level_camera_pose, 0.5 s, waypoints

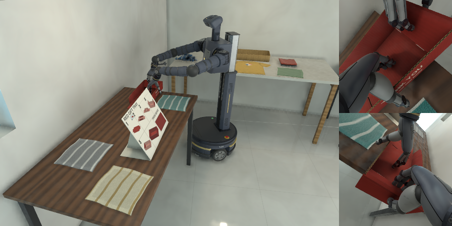R -162 866 2073, -3 100 -9, -27 -9 -96, 34, tips 15 24 123, 21 71 125, 4 75 125, -12 70 121, -27 72 109. L -141 893 1919, 20 97 -11, 86 -23 -45, 94, tips 15 8 124, 21 -101 126, 4 -101 126, -12 -102 122, -28 -100 105. Base. Camera 1703, -1 50 87, 100 1 0
R459716768497600491473491404034t500500500i500500500m500500500r500500500l500500500 L465723730520597489586477455094t500500500i500500500m500500500r500500500l500500500 B500500500

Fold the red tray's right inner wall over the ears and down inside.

R460720770500600500473500404023t500506500i500495499m500495500r500498500l500496500 L465724730522597489586476455096m501495500l500499499
